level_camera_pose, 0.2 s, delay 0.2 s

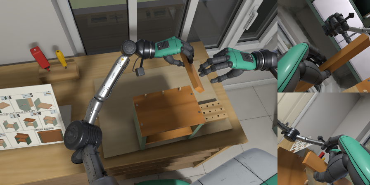R 235 511 359, -70 71 -4, -71 -70 -3, 62, tips 15 8 124, 23 85 126, 6 86 126, -10 40 66, -22 39 59. L 181 548 449, 72 70 0, -69 71 -10, 12, tips 16 -32 124, 21 -59 125, 4 -59 125, -12 -58 121, -28 -56 109. Base. Camera 880, 1 87 50, 100 -1 0
R559628340430571496429430497062t500500500i500500500m500500500r500500500l500500500 L545637362572570500431571490012t500500500i500500500m500500500r500500500l500500500 B500500500

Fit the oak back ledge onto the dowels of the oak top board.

Rm500501500 L545637362572569500431572489000t501472488i499516493m500507497r501501500l501501499
